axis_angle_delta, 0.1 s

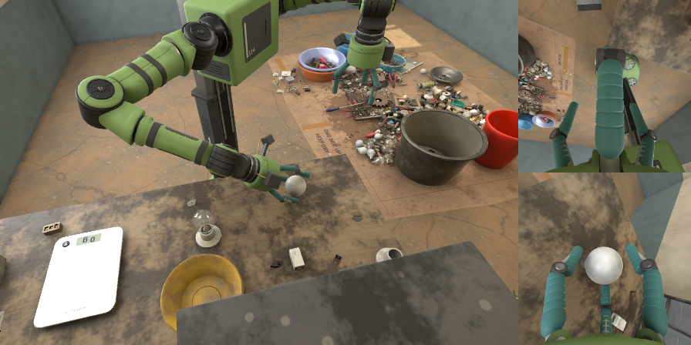R 437 -311 59, 56 55 -62, 43 44 79, 71. L 475 -50 209, 0 0 -100, 0 -100 0, 102. Camera 643 -770 669, -39 55 -74, 84 54 -4

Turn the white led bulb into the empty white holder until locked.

right position: 0.0 0.0 0.1; gripper: 4.6
left position: 0.0 0.0 0.0
